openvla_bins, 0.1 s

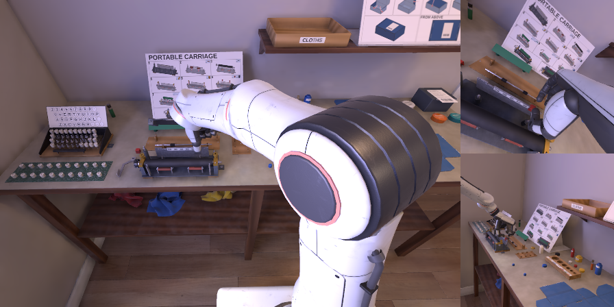R -112 -33 814, 0 67 74, 3 -74 67, 8, tips 25 45 155, 25 88 157, 9 62 102, -14 57 90, -31 56 83. Base. Camera 628, 0 -71 -71

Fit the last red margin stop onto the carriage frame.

128 123 123 128 128 128 15 128 128 128 128 128 128 128 128 128 128 128 129 129 128 129 128 128 128
